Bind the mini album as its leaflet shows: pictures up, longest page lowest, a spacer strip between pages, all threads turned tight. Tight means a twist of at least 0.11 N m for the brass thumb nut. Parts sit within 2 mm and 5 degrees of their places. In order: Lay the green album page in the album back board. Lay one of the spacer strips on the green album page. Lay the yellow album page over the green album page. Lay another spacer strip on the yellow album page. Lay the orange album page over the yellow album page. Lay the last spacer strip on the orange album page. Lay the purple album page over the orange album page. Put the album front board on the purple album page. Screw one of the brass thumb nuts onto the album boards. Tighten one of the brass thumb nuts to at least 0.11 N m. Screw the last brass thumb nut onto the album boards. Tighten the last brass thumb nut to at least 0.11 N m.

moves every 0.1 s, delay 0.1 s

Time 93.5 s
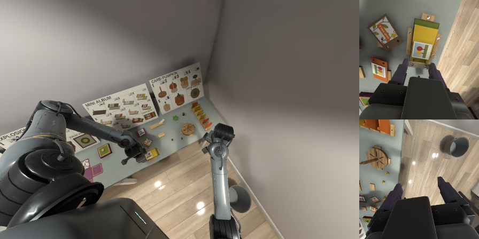C565 R549675291500600500578500438094e543642205 L441721283500600500545499411055e384601302

L501505500
L501504500
L500504500
L500505500
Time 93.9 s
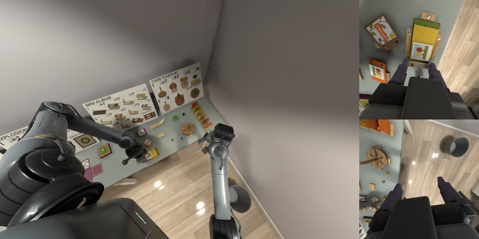C565 R549675291500600500578500438094e543642205 L441723283500600500545500411055e384602302

L500505500
L500504500
L500504500
L500504500
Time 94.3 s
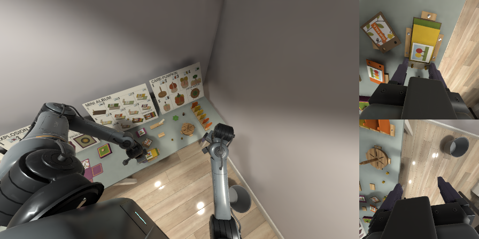C565 R549675291500600500578500438094e543642205 L441725283500600500545500411055e385604301

L500503500
hold
hold
hold
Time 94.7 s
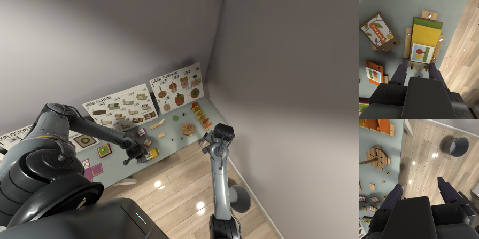C565 R549675291500600500578500438094e543642205 L441726283500600500545500411055e385604301

L500500500500499500511
hold
hold
hold
hold
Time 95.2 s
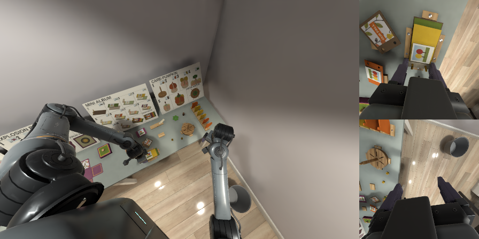C565 R549675291500600500578500438094e543642205 L441726283500600500546500411058e385604301

hold
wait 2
L500492500
L500484500500502500500
L497479503500511500500
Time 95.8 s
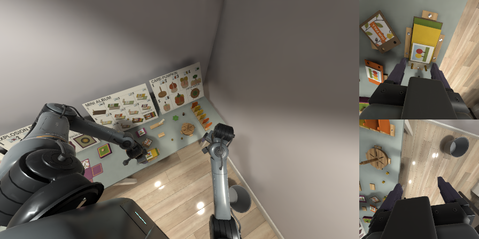C565 R549675291500600500578500438094e543642205 L441725283500600500546499411066e385604301

L493477506500523501500
L490484509500535500500
L488495510500543500500
L487499510500546500500e498488504
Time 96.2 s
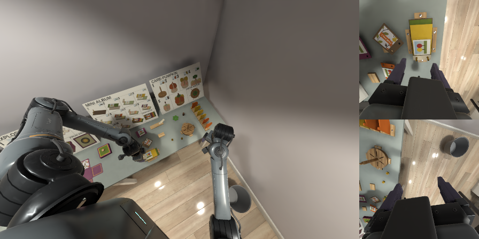C565 R549675291500600500578500438094e543642205 L438716286500600500515500401066e382596303

L487499511500547500500
L487499512500548500500
L486500510500548500497
L487501510500548500500
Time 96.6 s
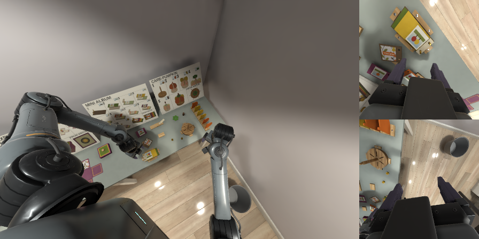C565 R549675291500600500578500438094e543642205 L432716290500600500446500416066e380591304

L487501511500548500500
L487502511500547499500
L486504511500547499500
L486505511500547500500
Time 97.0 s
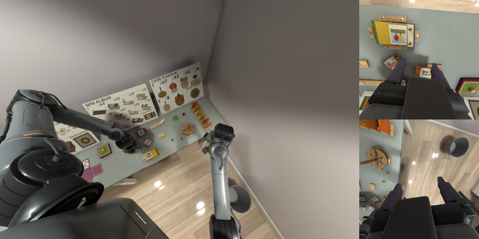C565 R549675291500600500578500438094e543642205 L426716295500600500404500473066e378587304

L487506510500547500500
L487506511500548500500
L487505511500547500500
L488505511500546500500
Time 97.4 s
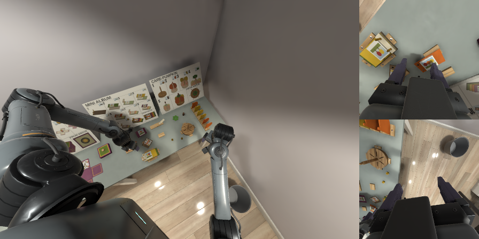C565 R549675291500600500578500438094e543642205 L420719300500600500410500544063e378586304

L488505509500543500500
L491504507500532500500
L494503505500520500500
L498501503500510499500
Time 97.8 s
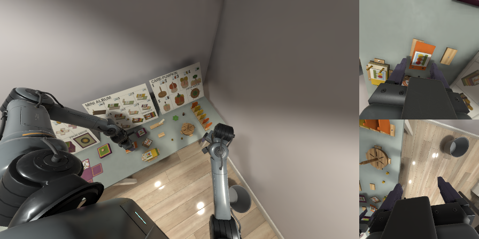C565 R549675291500600500578500438094e543642205 L415721304500600500452500588063e377586304

hold
hold
hold
L503504501499499500500
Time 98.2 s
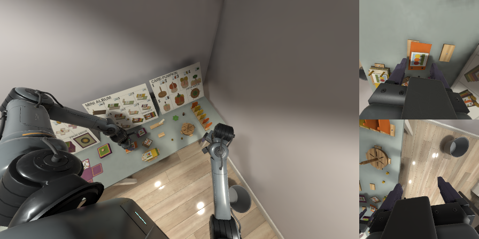C565 R549675291500600500578500438094e543642205 L415721305500600500460500592063e377585304

L506507502498499499500
L509510503497499498500e508508505
L508512503497499497500
L505512503498500498500
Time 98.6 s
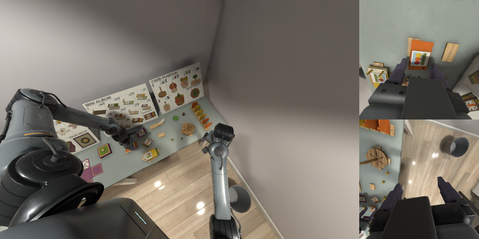C565 R549675291500600500578500438094e543642205 L417723305501600497459503591063e379588305

L501511499
L500506499
hold
L500501500
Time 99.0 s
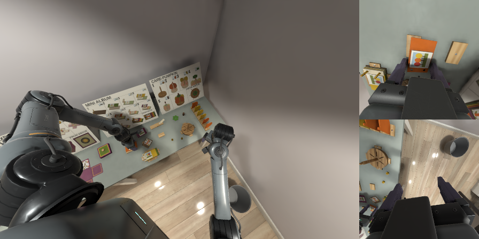C565 R549675291500600500578500438094e543642205 L418728306503600495459506591063e382591305

L500501500500500500481
hold
hold
hold
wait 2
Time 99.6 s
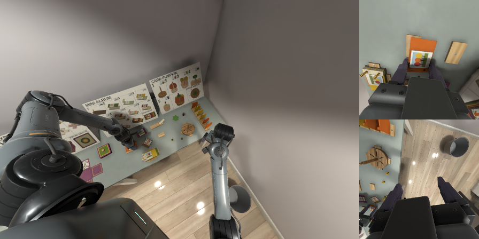C565 R549675291500600500578500438094e543642205 L418728306503600495459506591055e382591305

L501500499
L501496499
L501491499
L500491500
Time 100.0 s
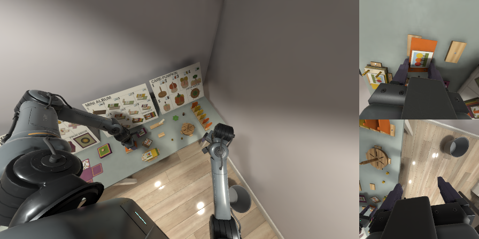C565 R549675291500600500578500438094e543642205 L418727306503600495459505591051e381590305

L500490501
L499493501
L500498500500500500490
hold
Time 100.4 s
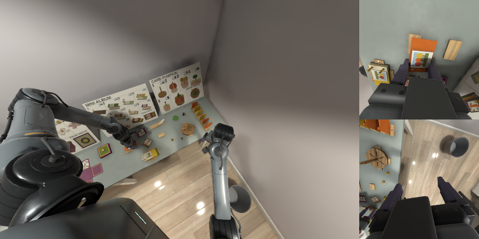C565 R549675291500600500578500438094e543642205 L418724306504600495459506591051e380588305

hold
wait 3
L496498499501500501512
L492495497503500502500
L490495496503500502500
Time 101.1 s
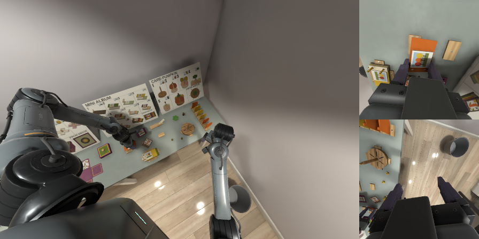C565 R549675291500600500578500438094e543642205 L417723306502600496459504591051e379587305

L492496497503500502500
L496497499
hold
hold
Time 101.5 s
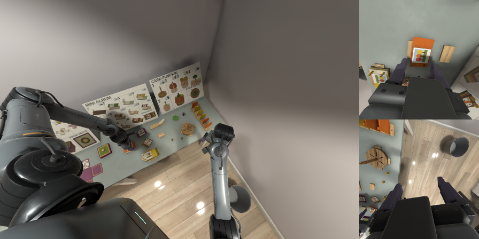C565 R549675291500600500578500438094e543642205 L414721304500600500459500591063e378585304

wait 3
L502500501499500499500
L504501502497500498500
L506501505494499496500
L508502506492499495500
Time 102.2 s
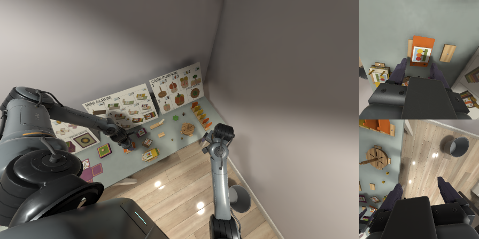C565 R549675291500600500578500438094e543642205 L415722305502600498459503591063e378585304

L506508504495500497500
L504513500498500499500
L502513497
L500510499
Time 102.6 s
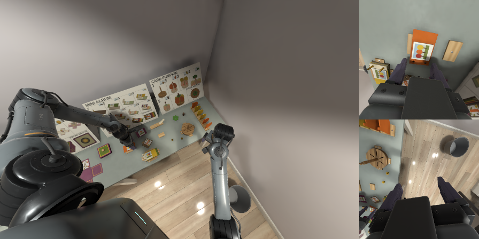C565 R549675291500600500578500438094e543642205 L418725306506599490459512590063e380588305

L500506500
hold
hold
L500500500500500500482
hold
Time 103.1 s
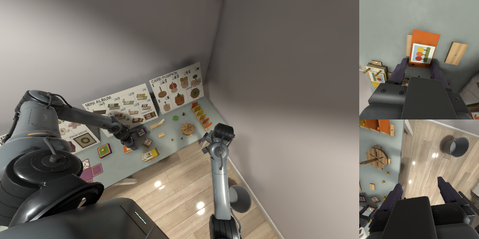C565 R549675291500600500578500438094e543642205 L418728306506599490458512590063e381591305

hold
hold
L500502500
hold
L500501500
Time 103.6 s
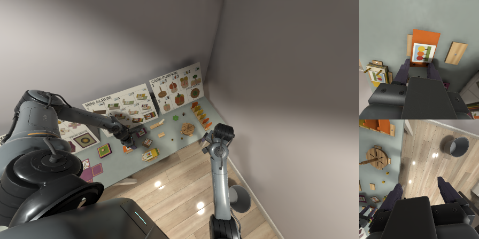C565 R549675291500600500578500438094e543642205 L418727306506599490458512590047e381590305

L500497500
L500492500
L500489501
L500489501
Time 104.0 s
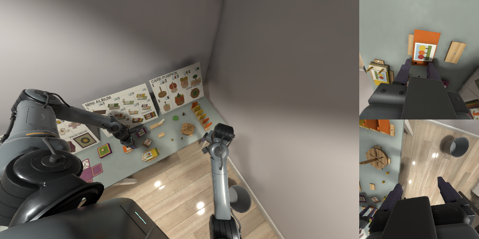C565 R549675291500600500578500438094e543642205 L418725306506599490458512590045e380589305

L500494500
L500498500
hold
hold
L497500499501500500518
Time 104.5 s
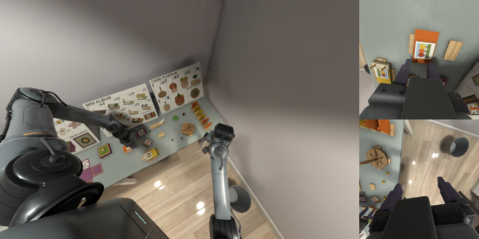C565 R549675291500600500578500438094e543642205 L418723306506599490458512590045e379587305

L493499497502500502500
L487498495505500503500
L484497495506500504500
L486497495505500504500
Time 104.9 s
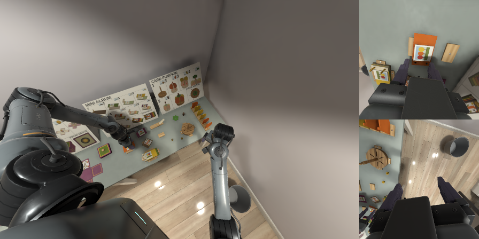C565 R549675291500600500578500438094e543642205 L415722305504600494458507591057e378585304

L491499497504500503500
L496500499
hold
hold
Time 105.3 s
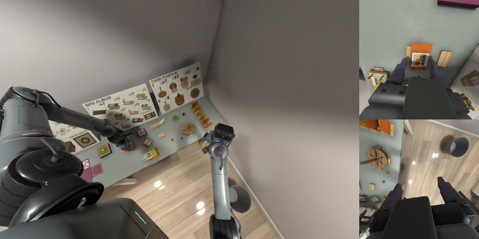C565 R549675291500600500578500438094e543642205 L411722303500600500458500591063e377584303

hold
L503500502499500499500
L507500504497499498500
L512501507494497496500
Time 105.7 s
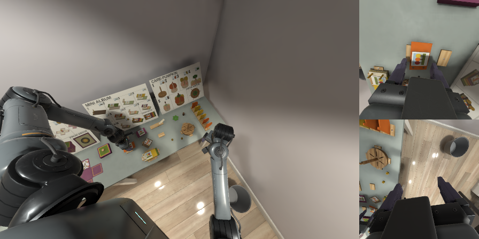C565 R549675291500600500578500438094e543642205 L412721304501600499458502591063e377584303

L515502509493496495500
L512507507495497496500
L506513502497499498500
L503514499
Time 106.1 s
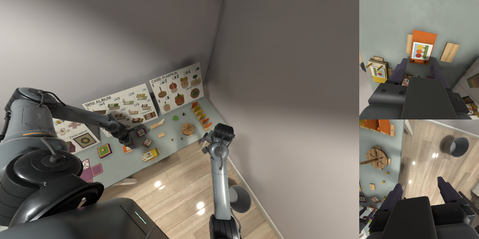C565 R549675291500600500578500438094e543642205 L417724307507599491454511588063e379587305

L501511499
L500506499
hold
hold
